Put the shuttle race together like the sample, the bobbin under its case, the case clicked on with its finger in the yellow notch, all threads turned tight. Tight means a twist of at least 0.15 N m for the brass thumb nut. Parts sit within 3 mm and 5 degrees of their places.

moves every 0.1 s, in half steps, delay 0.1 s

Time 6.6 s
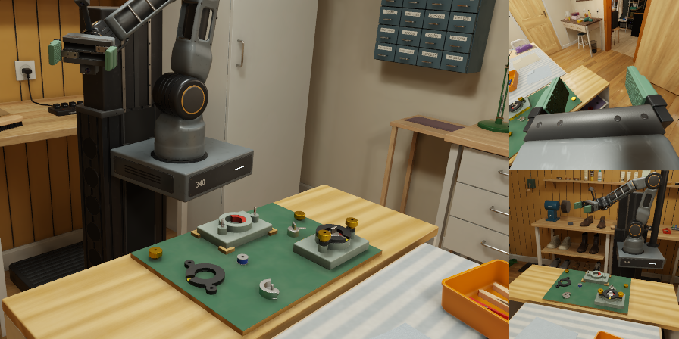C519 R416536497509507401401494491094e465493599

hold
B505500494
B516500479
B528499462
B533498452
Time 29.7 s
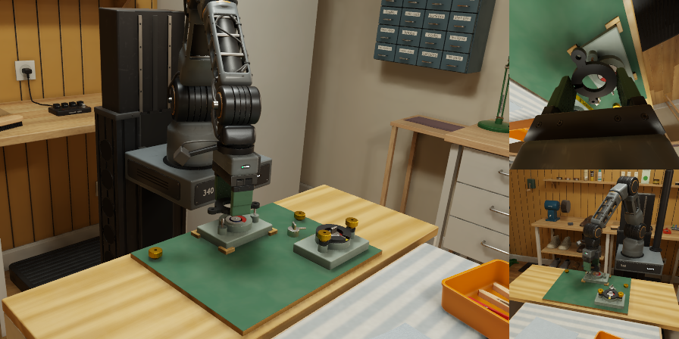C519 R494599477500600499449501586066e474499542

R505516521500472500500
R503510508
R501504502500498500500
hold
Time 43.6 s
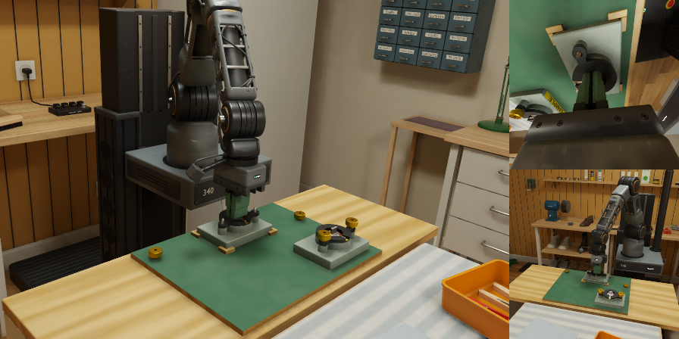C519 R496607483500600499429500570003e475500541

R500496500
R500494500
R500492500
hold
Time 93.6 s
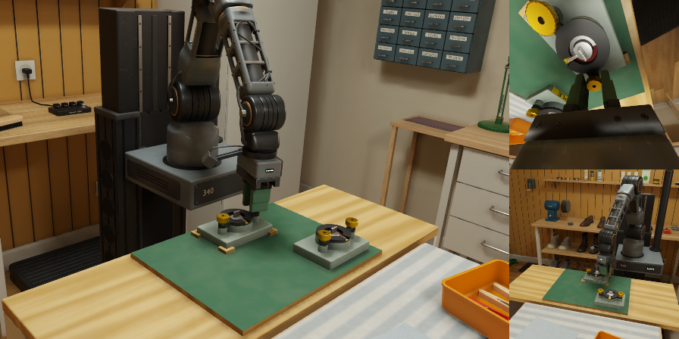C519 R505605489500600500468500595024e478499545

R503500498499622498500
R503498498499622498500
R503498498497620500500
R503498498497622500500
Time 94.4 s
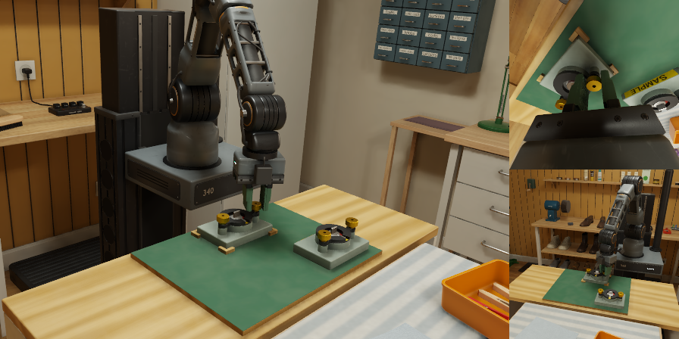C519 R505605489499600500599501511024e478499545

R500498497497622500500
R500498497497622500500
R500498497497620500500
R500498497499622498500
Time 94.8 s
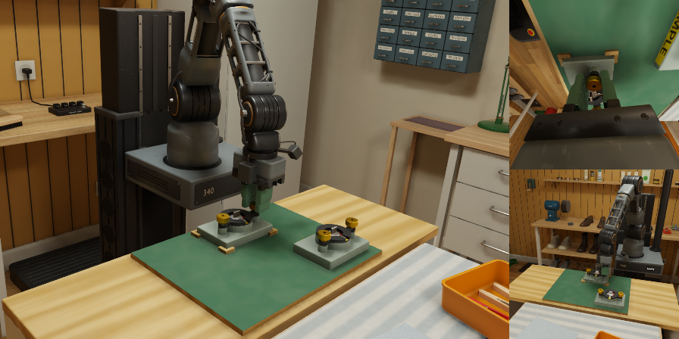C519 R506605489499600500571500430024e478499545

R500498497499622498500
R502498499497622500500
R502498499498620501500
R500498500497620500500
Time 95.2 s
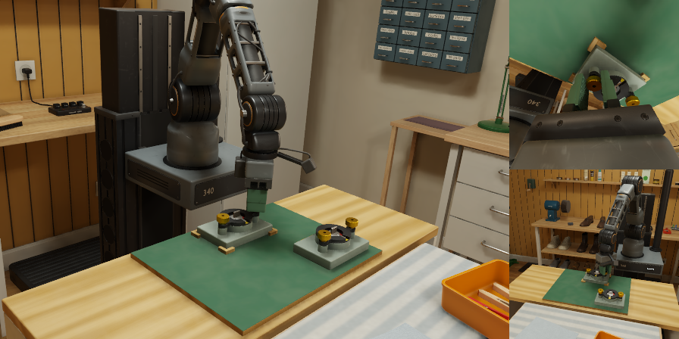C519 R506605489500600500489500401024e478499545

R500498500497612500510
R500498500500570500507
R500498500500526500500
hold
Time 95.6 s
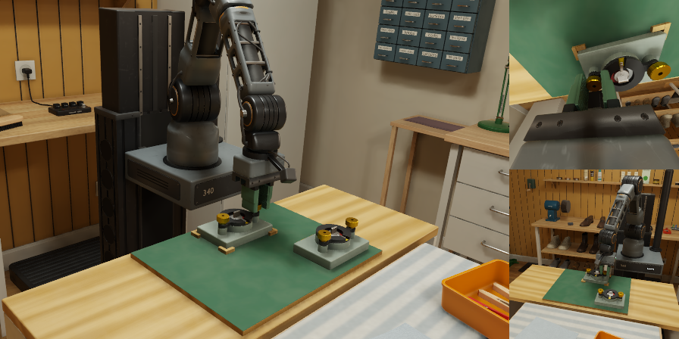C519 R506605489500600500424499435024e478499545

R500500500500492500500
R500500500500450500500
R500500500500404500500
R500500500500384500500
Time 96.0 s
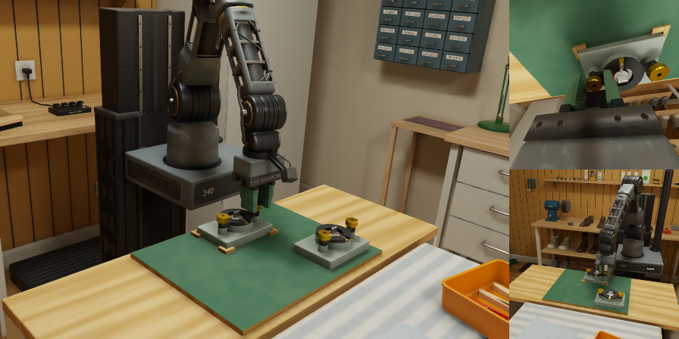C519 R506605488500600499434499425031e478499545

R500500500501380502500
R500500500501378502500
R500500500503378500500
R500500500502380499500
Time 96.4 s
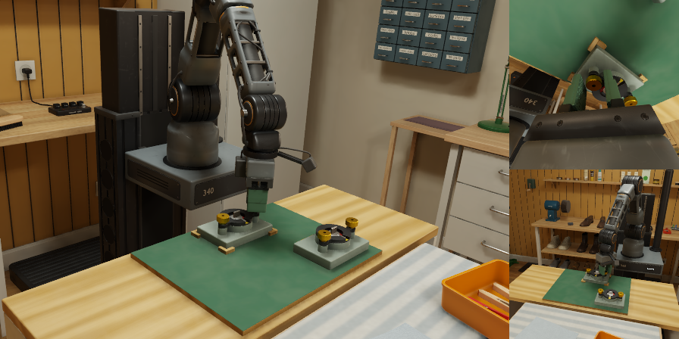C519 R506605489499600499515499401031e478499545

R500500500500380500500
R500500500500380500500
R500500500501380502500
R500500500501378502500
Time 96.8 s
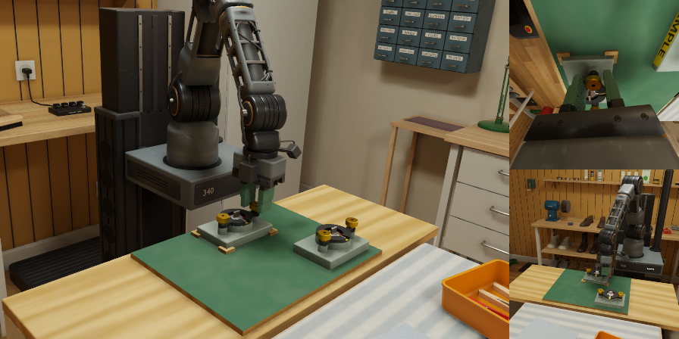C519 R506605489500600499587500450031e478499545

R500500500502378499500
R500500500502382499500
R500500500500380500500
R500500500500380500500
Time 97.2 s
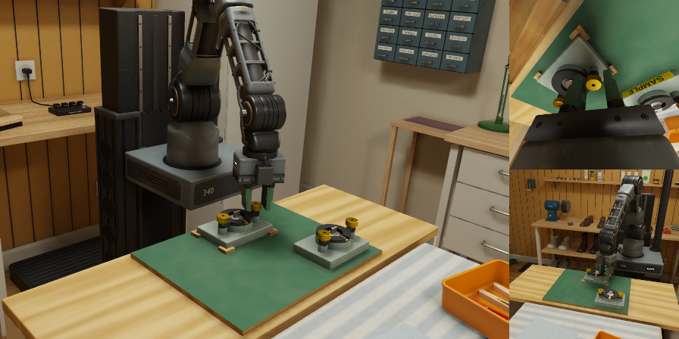C519 R506605489500600500593500537031e478499545

R500500500501380502500
R499500498501378502500
R500500500500380500500
R500500500500380500500
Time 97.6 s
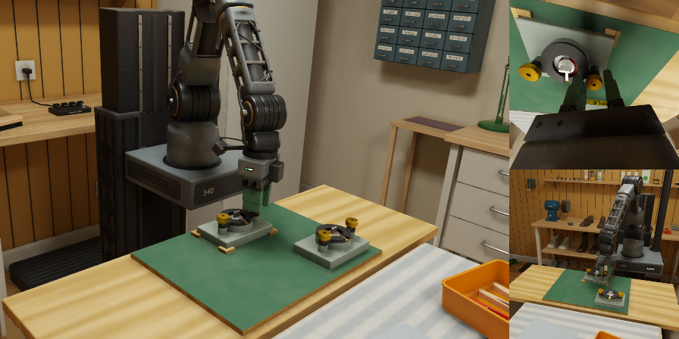C519 R506605488500600500529501596031e478499545

R500500500500380500500
R500500500501380502500
R500500500501378502500
R500500500500378500500
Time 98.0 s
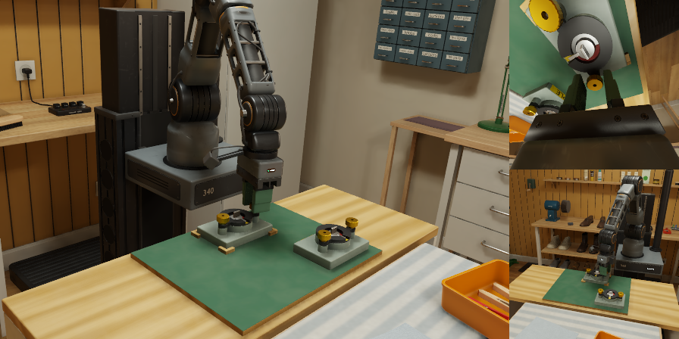C519 R506605488500600499444500583031e478499545

R500500500502378499500
R500500500501382502500
R500500500500388500489
R500500500500428500500
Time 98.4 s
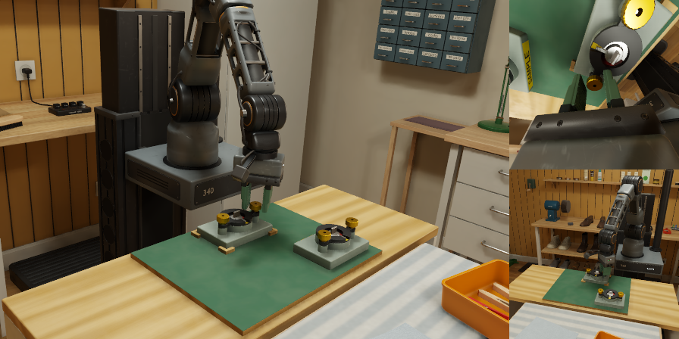C519 R506605488499600499400499508031e478499545

hold
R500500500500496500500
hold
hold
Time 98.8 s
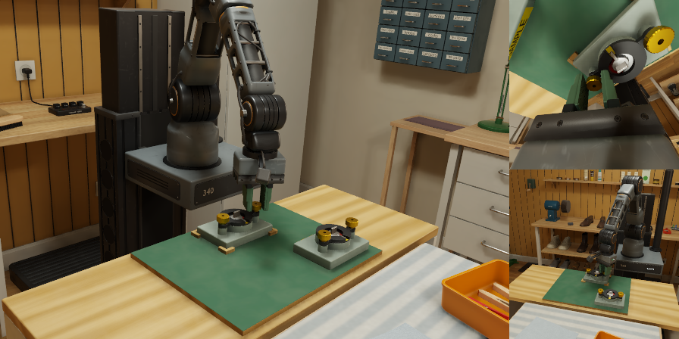C519 R506605488500600499403499476024e478499545

R500500500500500500495
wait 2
R500500500500550500500
R500500500500600500500
R500500500500620500500
R503500500499620498500
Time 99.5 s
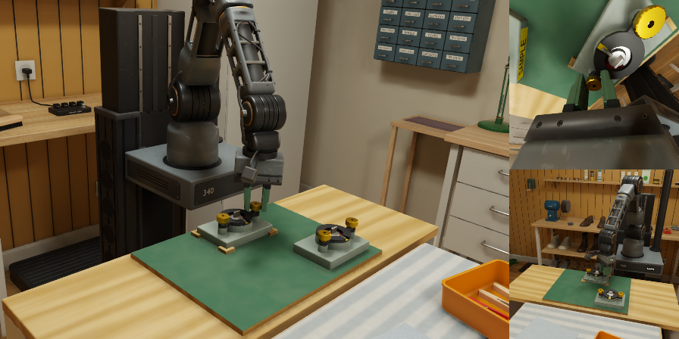C519 R505605488499600499401499512024e478499545

R503500500499620498500
R503500500499620498500
R502500499500622500500
R502498499500622500500
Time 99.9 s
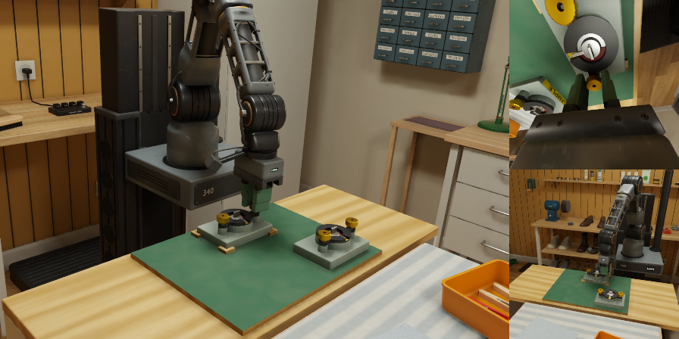C519 R505605489500600500447500585024e478499545

R502498499497620500500
R502498499497620500500
R502498499499622498500
R503498498499622498500
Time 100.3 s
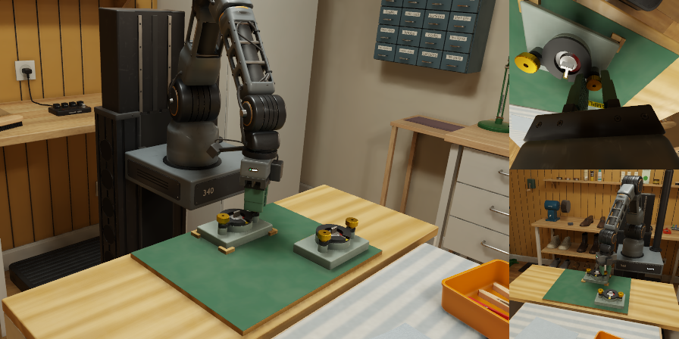C519 R505605489499600500533501594024e478499545

R503498498497620500500
R503498498497620500500
R503498498497620500500
R500498497499620498500
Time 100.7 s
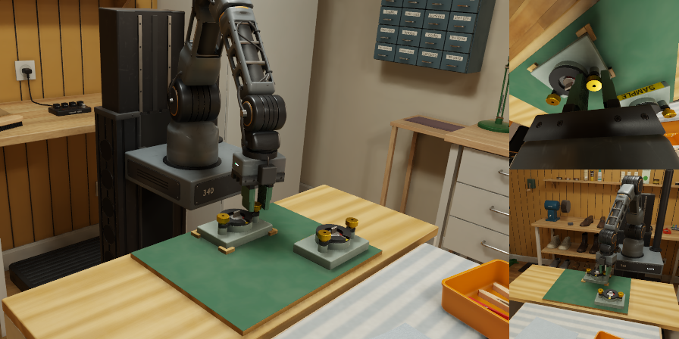C519 R505605489499600500594501533024e478499545

R500498497499622498500
R500498497497622500500
R500498497498620501500
R500498497497620500500
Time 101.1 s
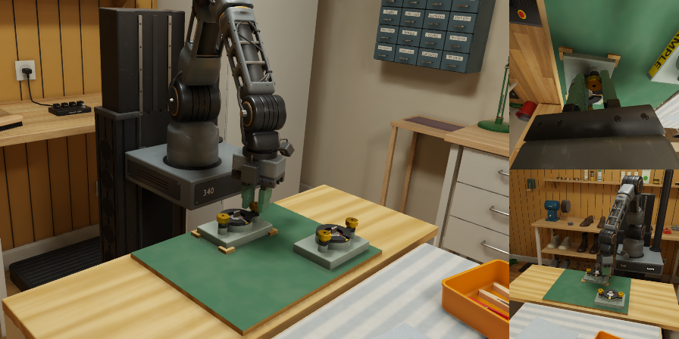C519 R506605489500600500585500447024e478499545

R500498497499622498500
R502498499499622498500
R502498499498622501500
R500498500498618501500
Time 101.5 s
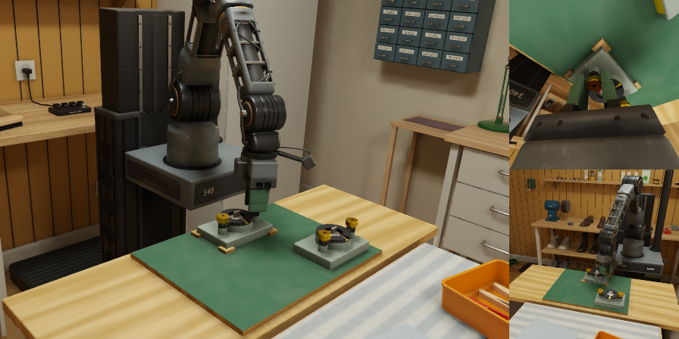C519 R506605489500600500511500401024e478499545

R500498500497620500500
R500498500497612500510
R500498500499572498507
R500498500500526500500
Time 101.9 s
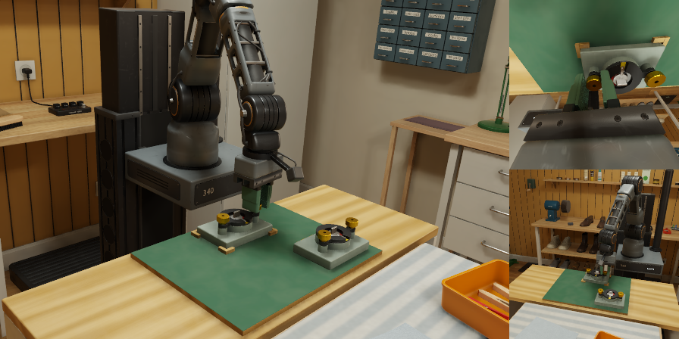C519 R506605489500600499431499428024e478499545

hold
hold
hold
hold
hold
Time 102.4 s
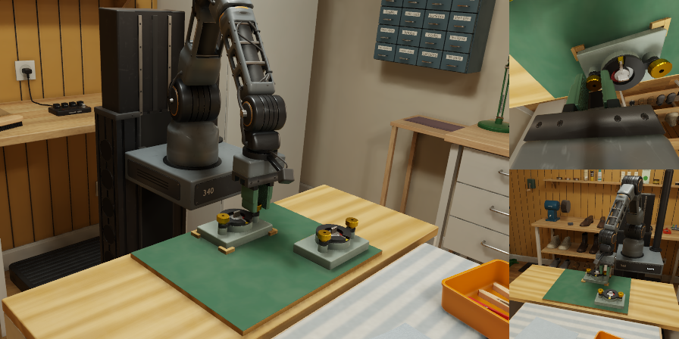C519 R506605489500600500423500436024e478499545

hold
hold
R500500500500492500500
R500500500500450500500
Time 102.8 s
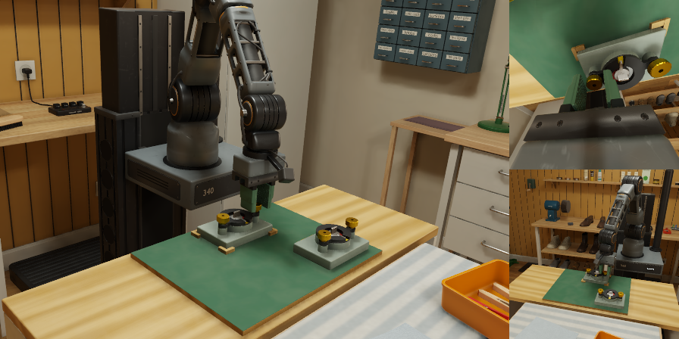C519 R506605489500600500424499436031e478499545

R500500500500404500500
R500500500500384500500
R500500500500382500500
R500500500501380502500
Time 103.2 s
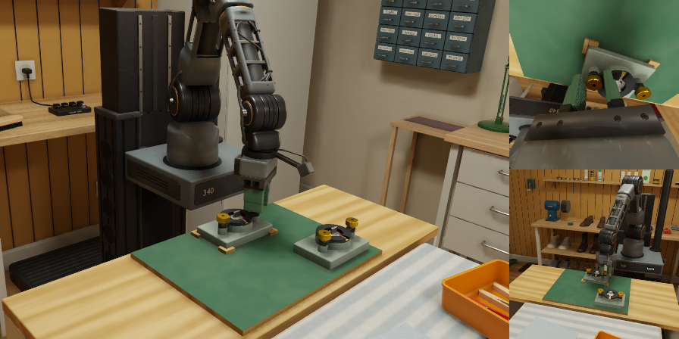C519 R506605489500600499482499402031e478499545

R500500500501380502500
R500500500503380500500
R500500500502378499500
R500500500500380500500
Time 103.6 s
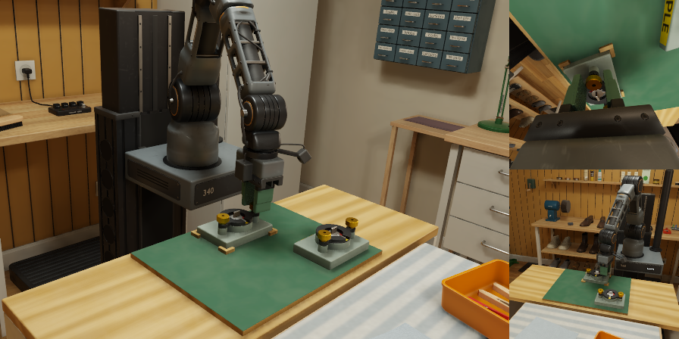C519 R506605489500600500566500425031e478499545

R500500500500380500500
R500500500501378502500
R499500498501380502500
R500500500500380500500
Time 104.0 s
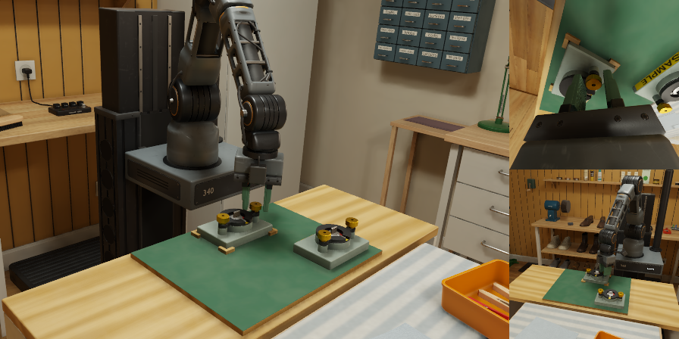C519 R506605489499600499600501504031e478499545

R500500500502380499500
R500500500501378502500
R500500500501380502500
R500500500500380500500
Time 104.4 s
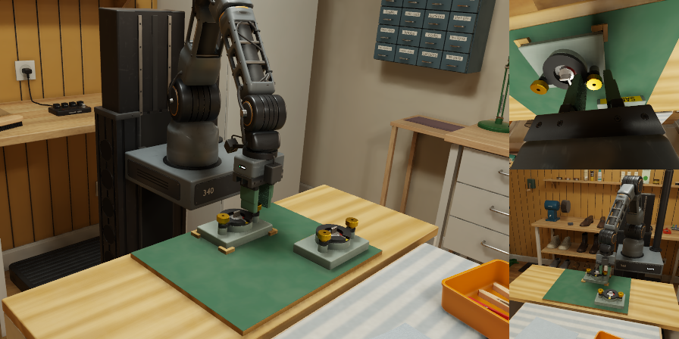C519 R506605488499600499559501581031e478499545

R500500500500380500500
R500500500501382502500
R500500500501380502500
R500500500502380499500
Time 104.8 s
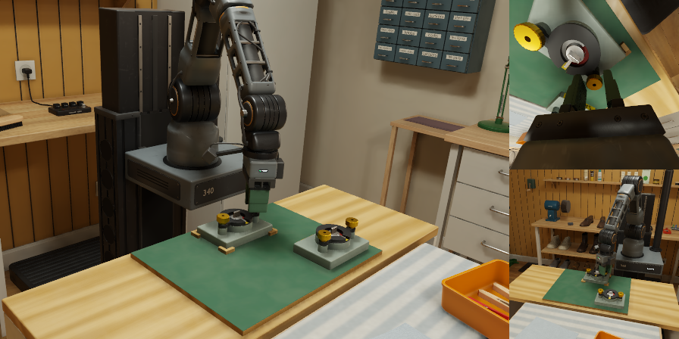C519 R506605489499600499474501597031e478499545

R500500500502378499500
R500500500500380500500
R500500500500380500500
R500498500500380500500
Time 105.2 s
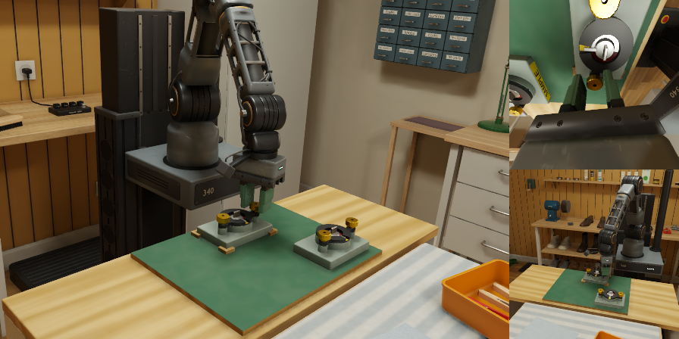C519 R506605489500600499408500540031e478499545

R500498500501388502489
R500500500500430500500
R500502500500474500500
hold
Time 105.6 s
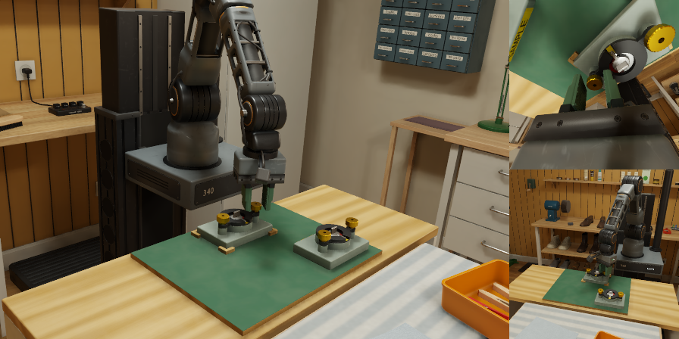C519 R506605489500600499403500476031e478499545

hold
hold
hold
R500498500500500500495
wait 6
R502496499500550500500
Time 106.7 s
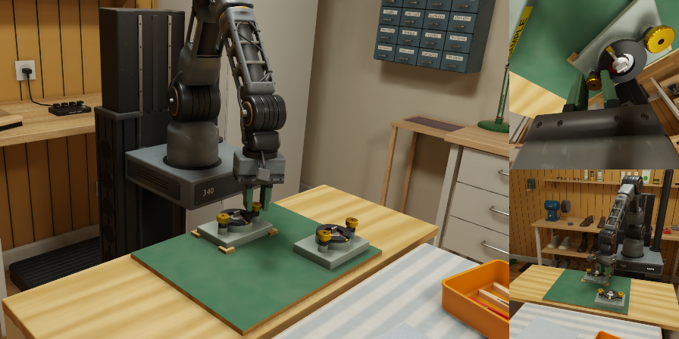C519 R506605489499600499403499476024e478499545

R502496499500600500500
R502498499499620498500
R500498500497620500500
R503498500498622501500
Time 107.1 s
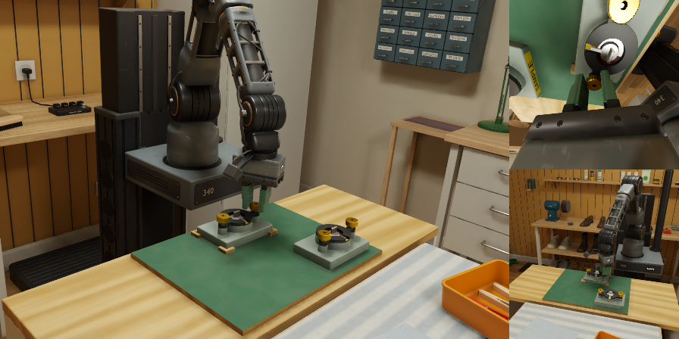C519 R505605488500600500410500543024e478499545

R503498500500622500500
R503498500499620498500
R502498499499620498500
R502498499499622498500
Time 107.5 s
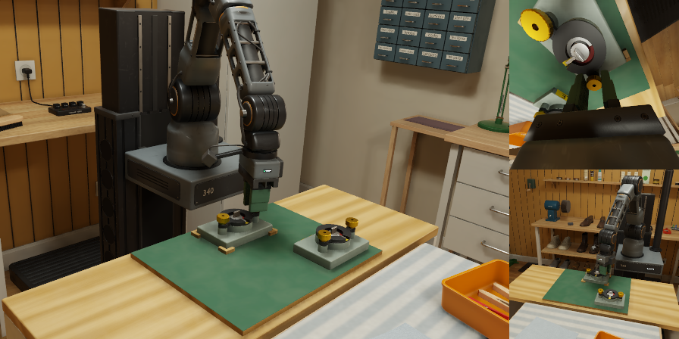C519 R505605489499600500477500597024e478499545

R502498499497622500500
R502498499497620500500
R503498498499622498500
R503498498499622498500
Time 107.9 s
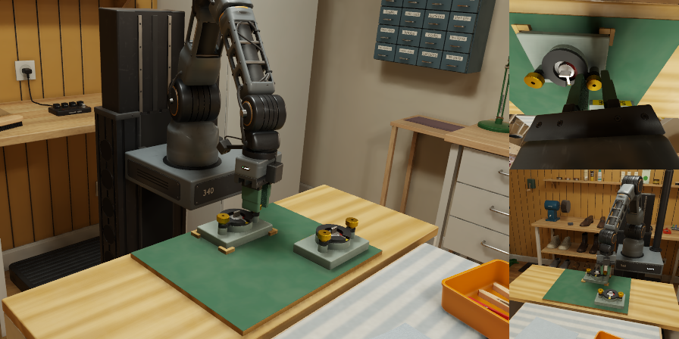C519 R505605489499600500562501578024e478499545

R503498498499620498500
R502498499497620500500
R500498497497622500500
R500498497500620500500
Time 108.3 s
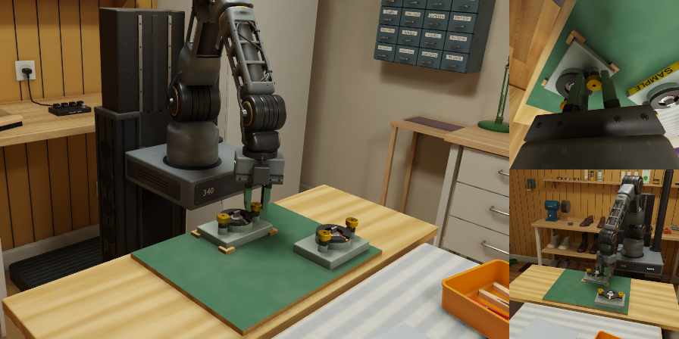C519 R506605489500600499600500500024e478499545

R500498497500622500500
R500496497497620500500
R500496497497618500500
R500496497497622500500
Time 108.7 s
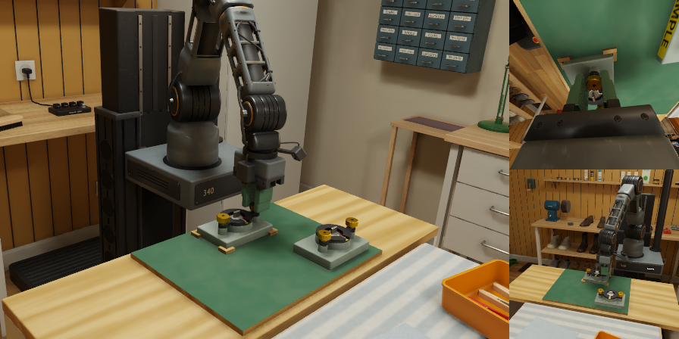C519 R506605489500600500563500422024e478499545

R500496497500622500500
R499496498499620498500
R500496500497620500500
R500496500498622501500
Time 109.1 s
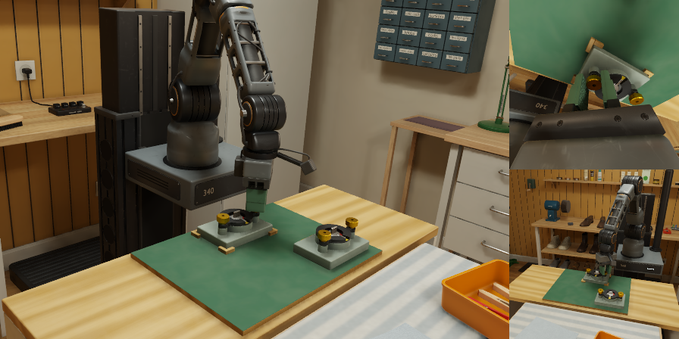C519 R506605489500600500479500402024e478499545

R500496500500614500510
R500496500500572500507
R500496500500526500500
hold
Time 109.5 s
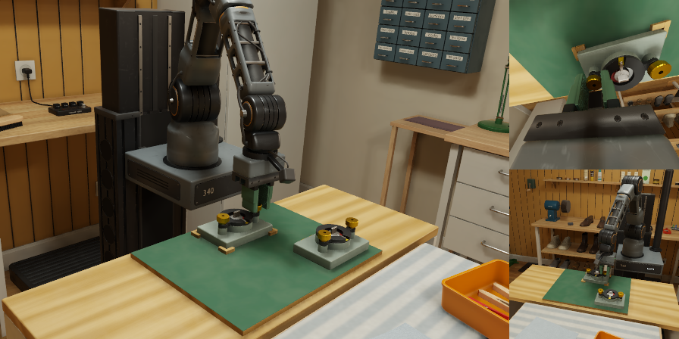C519 R506605488500600500423500436027e478499545

R498500501500492500500
R500502500500452500500
R500502500500408500500
R500500500500388500500
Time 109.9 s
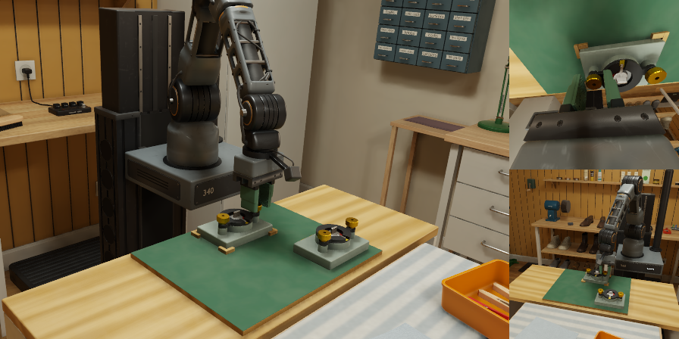C519 R506604488500600499441500419031e478498545

R500500500501386502500
R500500500501384502500
R500500500500386500500
R498500501502382499500
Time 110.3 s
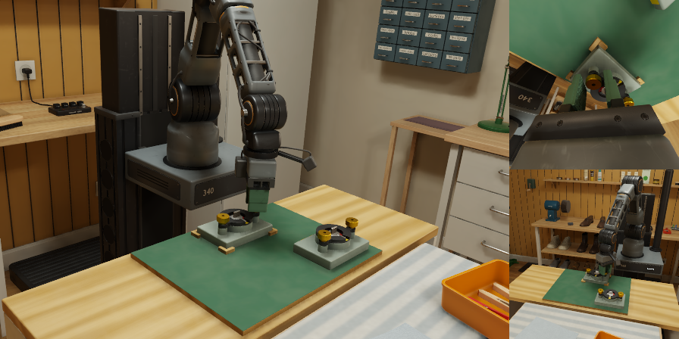C519 R506605488499600499522500403031e478499545

R500500500500384500500
R500500500500384500500
R500500500501384502500
R500500500501384502500
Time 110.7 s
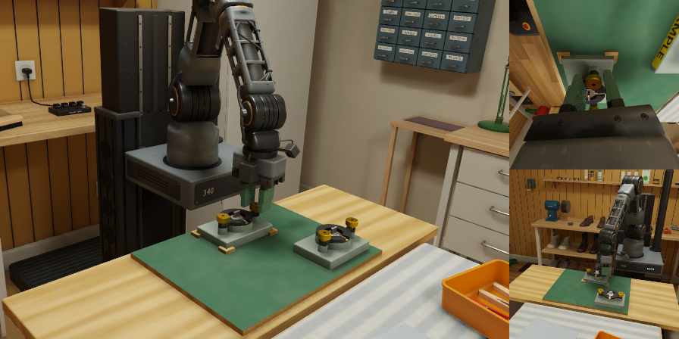C519 R506605489500600499588500453031e478498545

R500500500501384502500
R500500500502384499500
R500498500502386499500
R500500500500384500500
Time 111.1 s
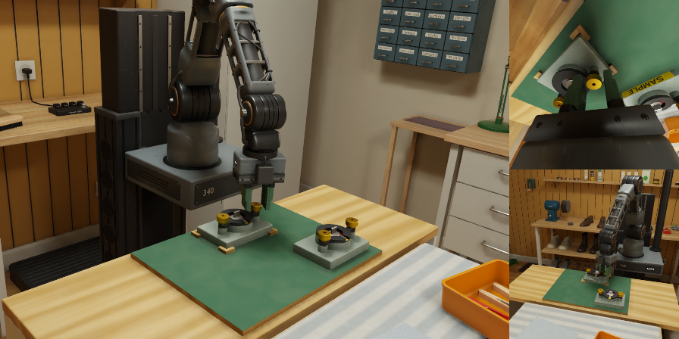C519 R506605489500600500593500537031e478499545

R500500500500384500500
R500500500501384502500
R500500500501384502500
R500500500500386500500
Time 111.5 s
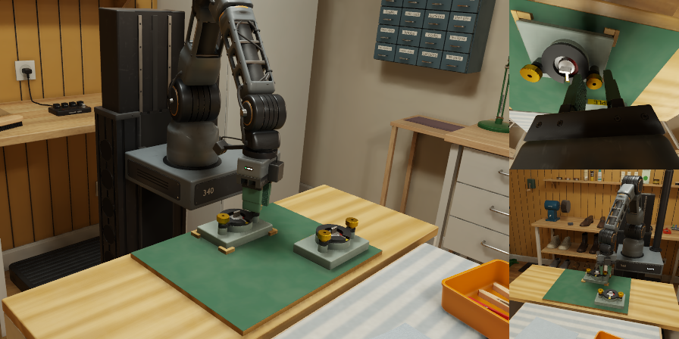C519 R506605489500600500532501595031e478499545

R500500500500386500500
R500500500500382500500
R500500500500384500500
R500500500501386502500
